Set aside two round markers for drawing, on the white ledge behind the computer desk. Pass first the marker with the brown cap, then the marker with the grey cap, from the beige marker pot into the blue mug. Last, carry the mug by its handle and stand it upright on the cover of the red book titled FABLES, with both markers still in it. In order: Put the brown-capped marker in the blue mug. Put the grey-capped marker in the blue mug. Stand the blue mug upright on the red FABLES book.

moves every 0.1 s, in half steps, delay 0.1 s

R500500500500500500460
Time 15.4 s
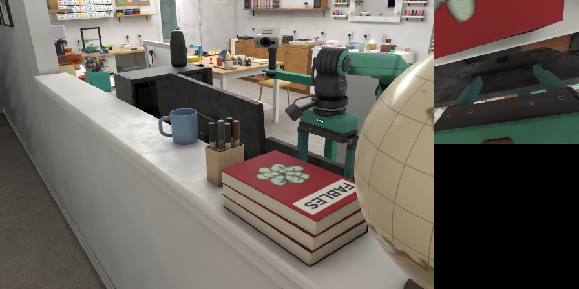C522 R556588427500600500440500580110

R495494502497502503460
R486486508493502508460
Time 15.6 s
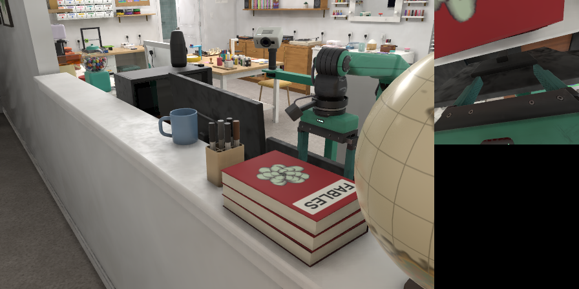C522 R555588427500600500441500580100

R472470513486506514460
R457458518481508523460
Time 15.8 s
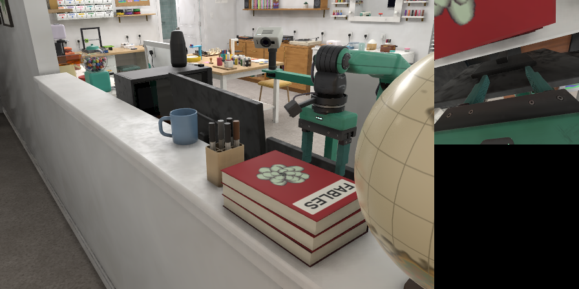C522 R553586429496600496442501581060

R446446522476510529460
R440438528474510533480
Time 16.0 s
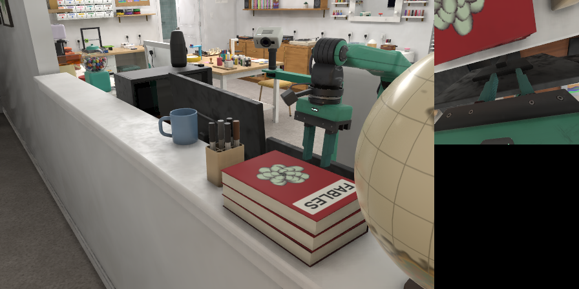C522 R549582430487599489444502583020

R437436529476510536500
R436434531475510537500
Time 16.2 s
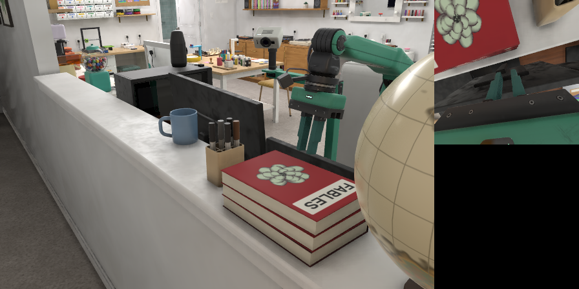C522 R543576433477596482446503584020

R436434533477510538500
R436434533479510539500
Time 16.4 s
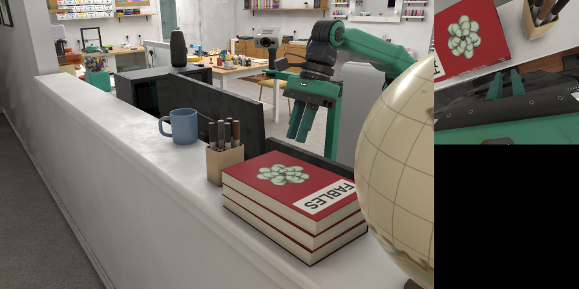C522 R538570435465591476449503586020

R436432533480510540500
R435432535482510540500
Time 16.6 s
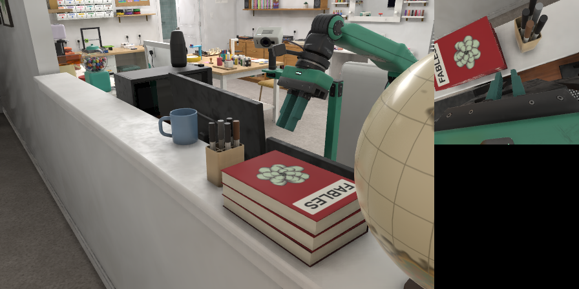C522 R532564438454584472451503587020

R432438532482510540500
R427450528485510539500
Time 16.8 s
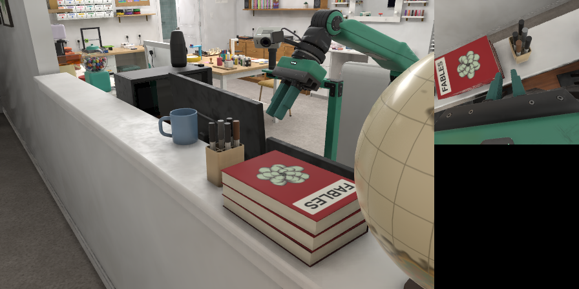C522 R526558441443576469454501589020

R432474515488508530500
R445500503
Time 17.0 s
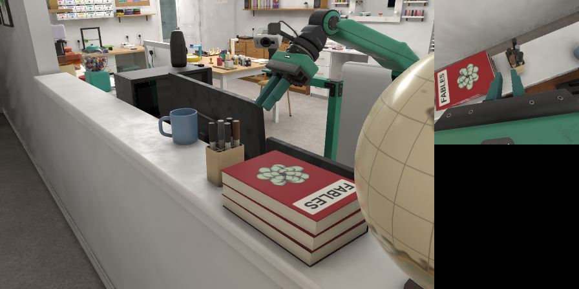C522 R520555442435568467456500590020

R464516494497502507500
hold
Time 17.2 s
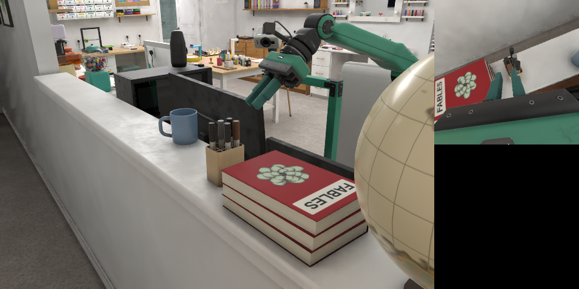C522 R516556442433566467457500590020

hold
hold
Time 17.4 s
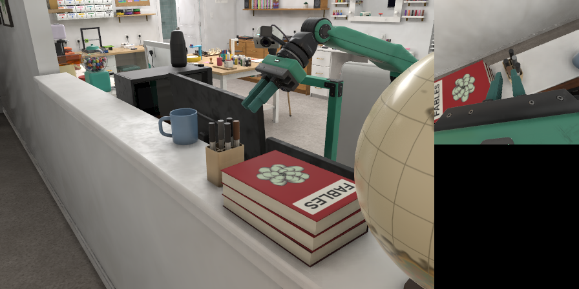C522 R515556442432566467457500590020

R498502499
R491512496501500498500
R481524495501500496500
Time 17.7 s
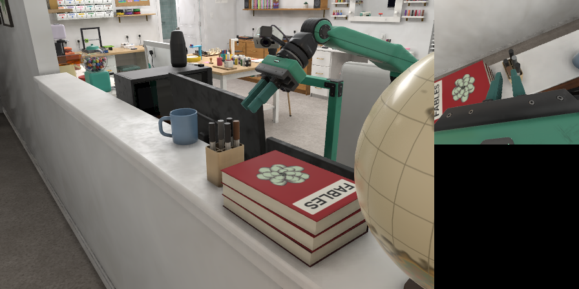C522 R515557441432566467457500590020

R474532490
R468534488
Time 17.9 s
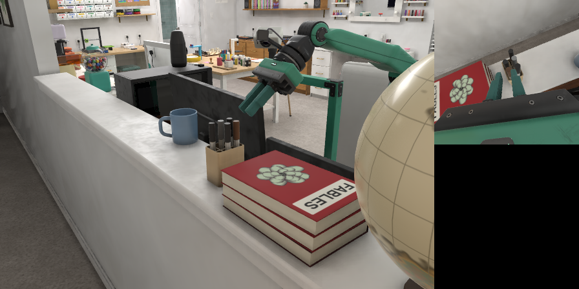C522 R513560441433567468457500590020

R469532486
R473528487
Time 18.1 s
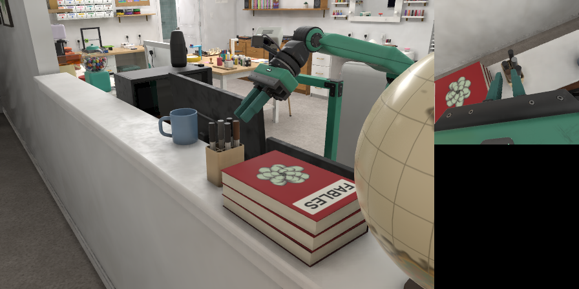C522 R510563439433567468457500590020

R484518492500500500500
hold
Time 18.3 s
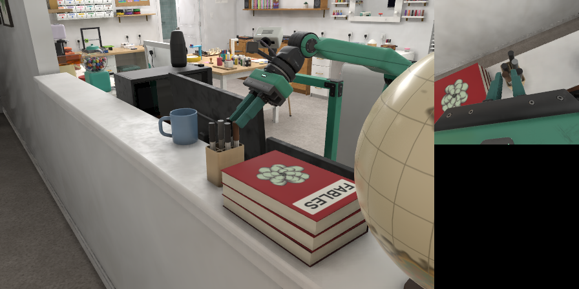C522 R508565438433567468457500590020

R498502499
R500500500500500500481
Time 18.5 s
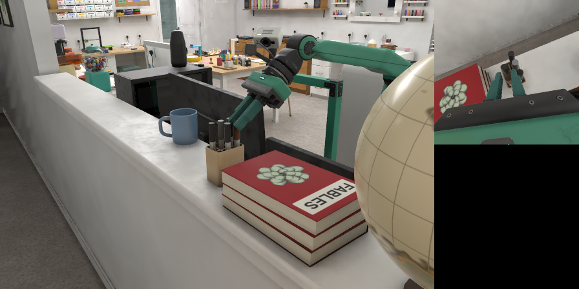C522 R508565438433567468457500590020

hold
hold
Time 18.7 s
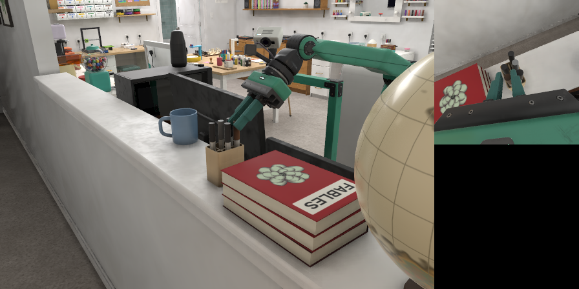C522 R508565438433567468457500590014

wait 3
R500480500
R500456500
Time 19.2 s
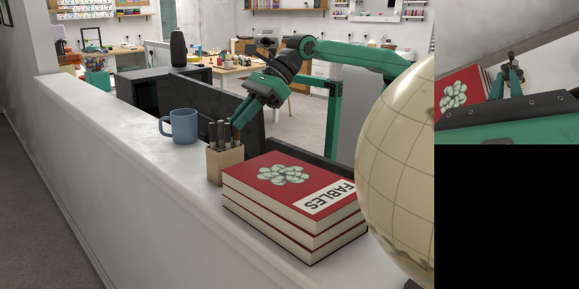C522 R508565438433567468457500590014

R500422500
R500402500
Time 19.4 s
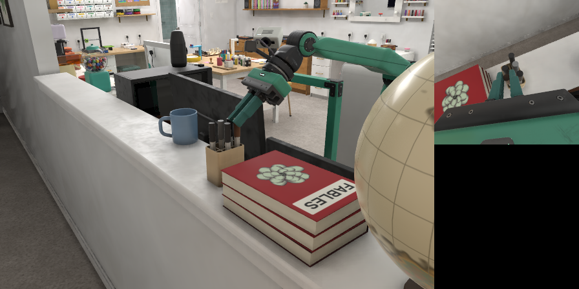C522 R508560438433567468457500590014

R500394500
R498396499
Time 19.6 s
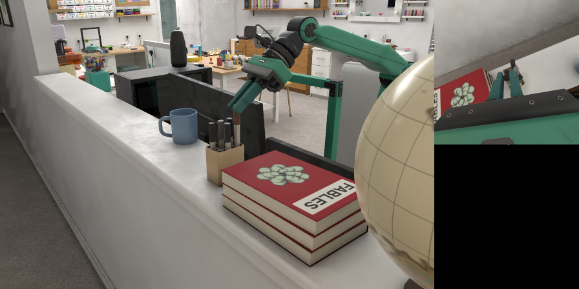C522 R508551438433567468457500590014

R497404501
R496420509499502502500
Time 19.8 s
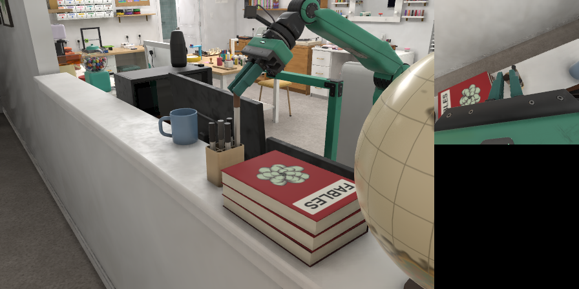C522 R508542438433567468457500590013

R494432515499504504500
R491440518499504504500
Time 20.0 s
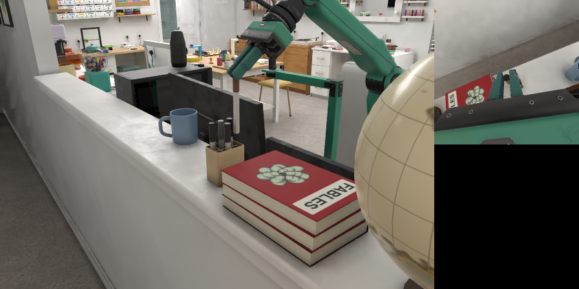C522 R507535439433567468458500591013

R485448528499508504500
R464472559499516502500
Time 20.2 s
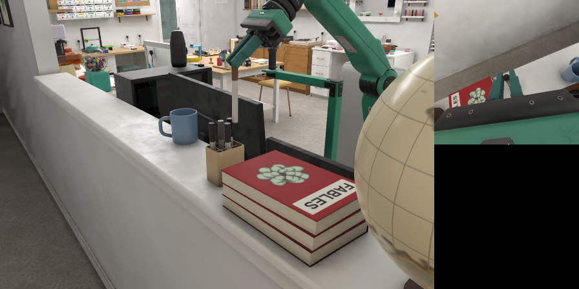C522 R507529441432566469459500591013

R446498591498524499500
R435516612494534500500
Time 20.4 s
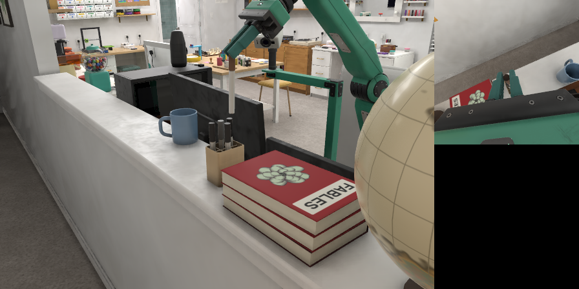C522 R503527446430566472464500593013

R436522621489538500500
R441522625486542503500
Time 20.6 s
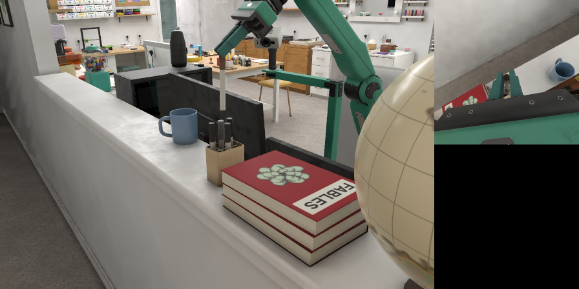C522 R498529456428565478473502596013

R445524627484542502500
R447524625481542504500
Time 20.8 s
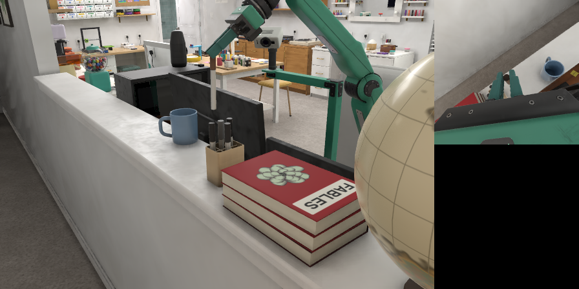C522 R492531467425564485486507599013

R452522619481540504500
R460518598486532503500
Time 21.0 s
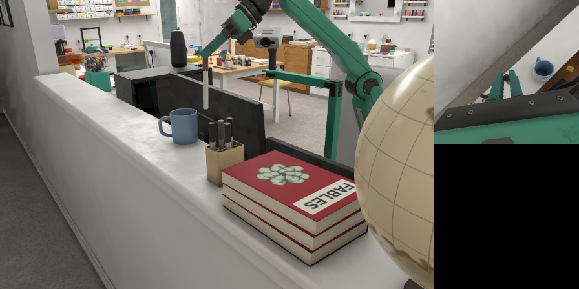C522 R488533477423563491499512599013

R470512572490524503500
R483506543
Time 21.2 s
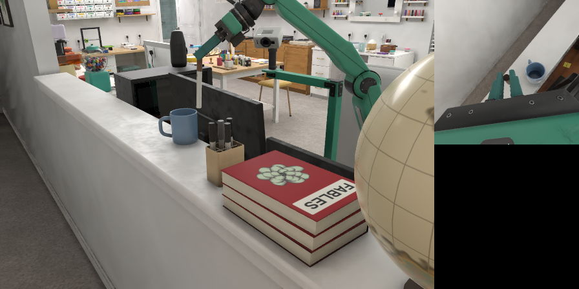C522 R484535486422562496508517598013

R492502521497506501500
hold
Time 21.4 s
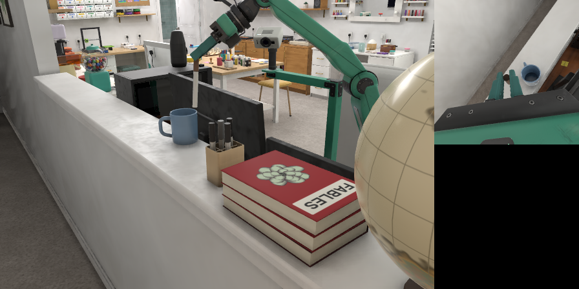C522 R483535489421561498512518598013

hold
hold
